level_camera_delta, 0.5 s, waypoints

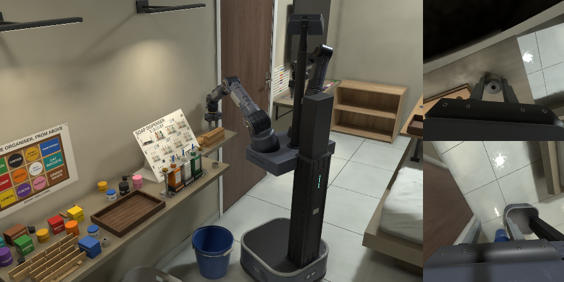R 580 786 2450, -1 100 0, 59 0 -80, 55. L -8 964 2330, 1 100 0, 89 0 45, 37. Base. Camera 982, -1 41 91, 100 2 0

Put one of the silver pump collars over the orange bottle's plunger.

R500500500 L498428493500500501464 B500500500
